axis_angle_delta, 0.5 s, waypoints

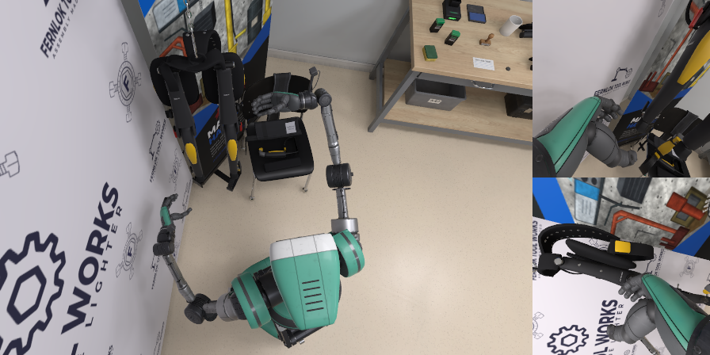R 595 -91 1455, -27 93 23, 82 35 -45, 59, tips 15 10 124, 21 84 126, 4 84 125, -12 84 122, -27 83 111. L 539 295 1038, 34 -80 -50, -93 -37 -4, 70, tips 15 -4 124, 21 -89 126, 4 -89 125, -12 -90 122, -27 -92 108. Base. Camera 76 231 2409, 28 -22 -93, -45 -89 7

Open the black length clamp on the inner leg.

right position: 0.0 -0.1 0.0; rotation: 0.57 -0.45 0.69 0.1; gripper: 5.9; thumb: 0.0 0.0 0.0; index: 0.0 0.0 0.0; middle: 0.0 0.1 0.0; ring: 0.0 0.0 0.0; little: 0.0 0.3 -0.2
left position: 0.0 -0.1 0.0; gripper: 7.0; thumb: 0.0 0.0 0.0; index: 0.0 0.0 0.0; middle: 0.0 0.0 0.0; ring: 0.0 0.0 0.0; little: 0.0 0.0 0.0
base: 6.7 -1.0 -3.1
